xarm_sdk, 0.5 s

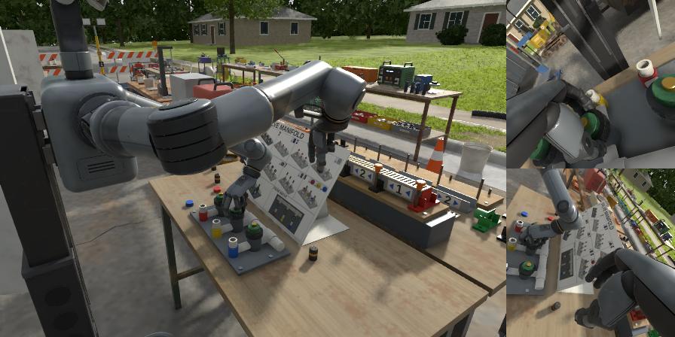R 520 -362 368, 0 0 -100, 54 84 0, 46, tips 17 16 124, 26 78 125, 6 78 125, -13 40 67. L 452 -44 88, -1 -1 -100, 98 19 -1, 51, tips 17 -14 124, 27 -81 125, 6 -83 125, -14 -43 56. Base. Camera -14 -903 665, 49 78 -39, 85 -53 0
right.set_servo_cartesian([520.2, -362.5, 368.5, -180.0, -0.3, 147.5])
right.set_gripper_position(403)
right.move_thumb(17.0, 15.7, 123.9)
right.move_index(26.3, 77.7, 124.7)
right.move_middle(5.6, 77.7, 124.6)
right.move_ring(-13.1, 40.3, 66.5)
left.set_servo_cartesian([452.1, -43.8, 87.6, -179.5, 0.6, 100.9])
left.set_gripper_position(453)
left.move_thumb(16.8, -14.5, 123.7)
left.move_index(26.7, -81.3, 125.0)
left.move_middle(5.6, -82.8, 125.3)
left.move_ring(-13.6, -43.2, 56.1)
base.move(0.0, 0.0, 0.0)

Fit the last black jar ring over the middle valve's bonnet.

right.set_servo_cartesian([520.0, -361.1, 368.9, -179.9, -0.3, 147.5])
right.set_gripper_position(404)
right.move_thumb(17.1, 15.7, 123.9)
right.move_index(26.8, 77.7, 124.7)
right.move_middle(5.6, 77.6, 124.6)
right.move_ring(-13.2, 40.3, 66.3)
left.set_servo_cartesian([454.0, -40.4, 90.0, -180.1, 0.2, 104.4])
left.set_gripper_position(532)
left.move_thumb(16.5, -8.2, 123.9)
left.move_index(27.4, -86.8, 125.0)
left.move_middle(5.6, -88.3, 125.6)
left.move_ring(-13.6, -42.7, 57.1)
base.move(-0.1, 0.0, 0.0)
